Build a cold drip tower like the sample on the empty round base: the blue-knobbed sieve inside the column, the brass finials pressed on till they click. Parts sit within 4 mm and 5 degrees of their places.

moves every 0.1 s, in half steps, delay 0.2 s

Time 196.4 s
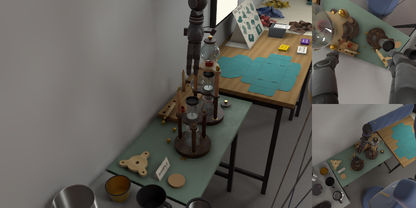C534 R529651551494600497486496401152t500410678i515588679m485588679e602533630

R492500495502494499500t500512499i500489499m500489499
R485504493503488501500i500489499m500489499
R478512491503484501500t500510499i500490499m500490499
R478520491503482501500t500507500i500489500m500489500
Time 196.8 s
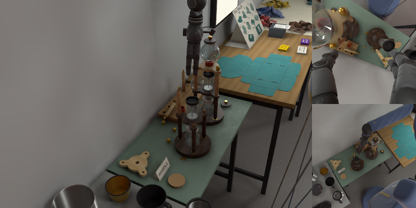C534 R527652551494600497490497401138t500419677i515579678m485579678e600533629

R478522493503482501500t500507500i500488500m500488500
R481520494503480501500t500506500i500488500m500488500
R483518495503480501500t500506499i500488500m500488500
R485518495503480501500t500507499i500488500m500488500
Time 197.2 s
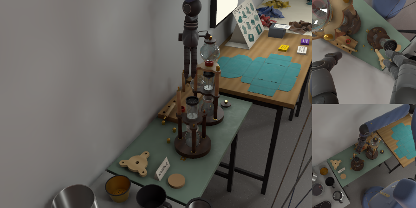C534 R522657550494600498505498400116t500427677i515566678m485566678e596536626

R488518496503480501500t500508500i500488500m500488500
R488518496503482501500t500509500i500488500m500488500
R488516496503482501500t500509500i500488495m500488495e489506493
R488516496503480501500t500509500i500488490m500488490e489504493
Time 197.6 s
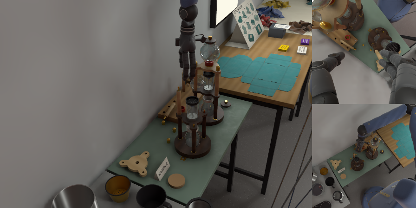C534 R519662550494600499519500402093t500436677i515552678m485552678e592538625

R487516498503480501500t500510500i500487483m500487483e492508496
R489516498503482501500t500510500i500488487m500488487e492510496
R491516499503482501500t500512494i500489492m500489492e492510495
R491516499502480499500t500512488i500490497m500490497
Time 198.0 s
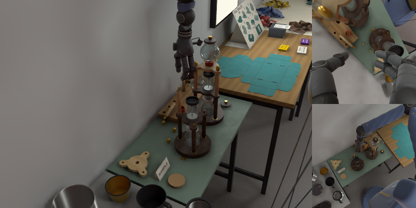C534 R516666550494600499533501406064t500448677i515535663m485535663e590538623

R489516498502480499500t500512484i500494499m500494499
R489516498503480501500t500512488i500496500m500496500
R491516499503480501500t500509493
R492516501503482501500t500507497
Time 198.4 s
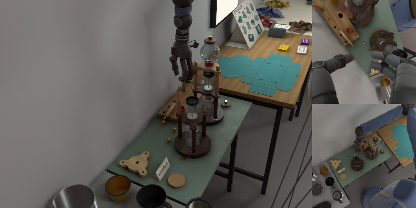C534 R513670550494600500547503412040t500464661i515526660m485526660e587540621

R492516501503482501500t500506499
R491516499503480501500t500494503i500499500m500499500
R491516499502480499500t500503501
R492516501502480499500t500503500
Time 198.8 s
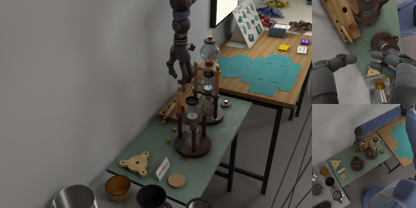C534 R511674551494600501560504420032t500471659i515525660m485525660e585542620

R492518501503480501500
R492518501503482501500e492504495
R492518503503482501500
R492518503503480501500
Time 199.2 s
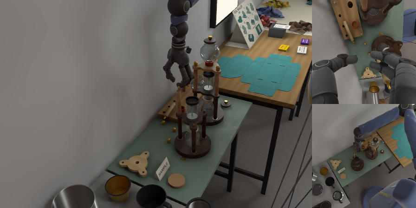C534 R509679552494600501571505430029t500473659i515525660m485525660e583543618

R492520503502480499500
R491518503502482499500
R491522505504482501500
R491524505504480501500
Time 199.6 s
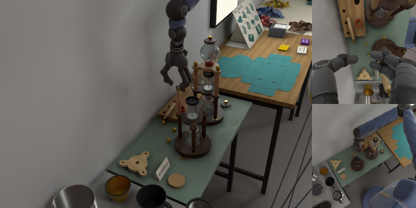C534 R507683553495600502581505441029t500473659i515525660m485525660e581544617

R491524505503480501500
R493526509502480499500
R491528512502480499500
R490534512503484501500
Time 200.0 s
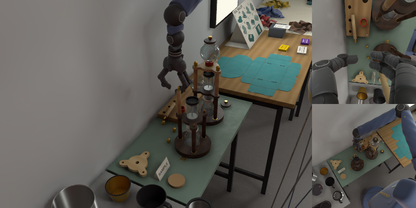C534 R505689555495600503589506454029t500473659i515525660m485525660e579547615

R490542514503490501500e490524495
R490548519e492530495
R488546519
R491546522
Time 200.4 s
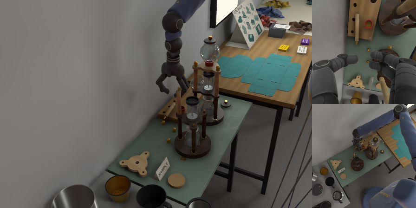C534 R503699559494600503592506462029t500473659i515525660m485525660e577551614

R494550524
R493548522
R495548521
R495548521e495534493
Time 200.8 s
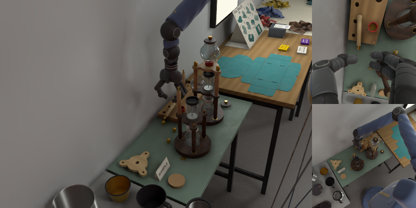C534 R501710564495600503592506462029t500473659i515525660m485525660e577559613

R494550519e506548500
R497548516e514566503
R500542513
R500528506
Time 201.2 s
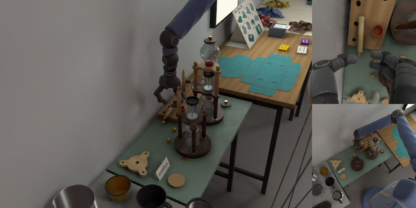C534 R499721569495600503592506462029t500473659i515525660m485525660e578569613

R500512500
hold
hold
hold
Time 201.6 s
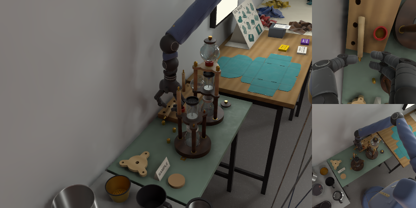C534 R499725570494600503592507462029t500473659i515525660m485525660e578573613

R501498497
hold
R501498497
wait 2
R498508501
R492520503
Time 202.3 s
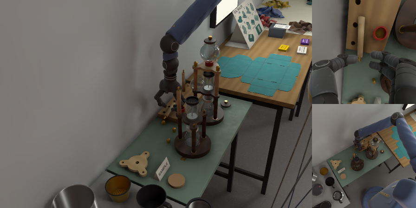C534 R499726570494600503592507462029t500473659i515525660m485525660e578573613

R489528504
R485530505500500500500
R490530502
R497532499
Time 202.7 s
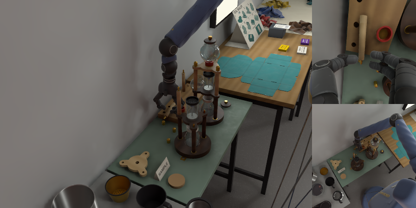C534 R497732572495600503592506462029t500473659i515525660m485525660e577577610

R501530497
R499524498
R499514498
hold
